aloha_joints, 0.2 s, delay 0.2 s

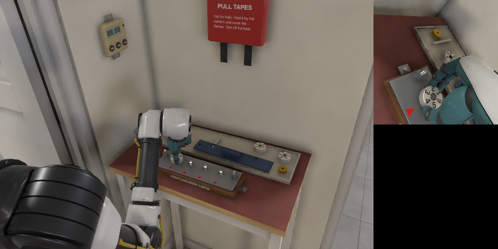R joints 24 2 109 9 -94 -9, 529 -218 912, 2 -1 -100, 97 22 1, 32, tips 16 23 124, 24 70 125, 6 71 125, -10 43 56, -22 42 51. Torso joints 339. Base. Camera -214 -405 1525, 82 16 -54, 15 -99 -6
[0.426, 0.038, 1.910, 0.163, -1.641, -0.165, 0.34, 0.016, 0.023, 0.124, 0.024, 0.070, 0.125, 0.006, 0.071, 0.125, -0.010, 0.043, 0.056, -0.022, 0.042, 0.051, 0.339, 0.000, 0.000, 0.000]

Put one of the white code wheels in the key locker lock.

[0.426, 0.038, 1.910, 0.162, -1.641, -0.165, 0.44, 0.016, 0.017, 0.124, 0.024, 0.077, 0.125, 0.006, 0.077, 0.125, -0.010, 0.043, 0.057, -0.021, 0.041, 0.051, 0.339, 0.000, 0.000, 0.000]
